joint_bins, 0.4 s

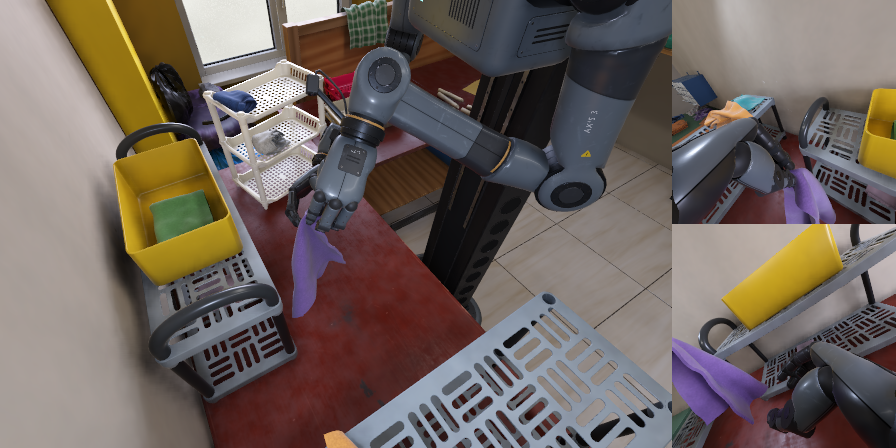R joints -13 24 -47 93 -20 2 110, 401 28 184, 7 93 -37, 98 -13 -14, 40, tips 17 19 123, 26 75 125, 6 74 124, -15 75 121. L joints -13 12 -37 132 -38 -97 94, 424 182 356, 32 -16 -93, -45 -89 0, 0, tips 16 -36 125, 24 -52 125, 6 -53 125, -13 -47 121. Torso joints 872. Base. Camera 500 534 743, -19 -63 -75, -94 33 -3

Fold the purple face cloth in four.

120 107 139 114 131 148 118 105 128 128 128 128 128 128 128 128 128 128 128 128 131 122 128 123 122 122 134 0 128 128 128 128 128 128 128 128 128 128 128 128 128 128 128 128
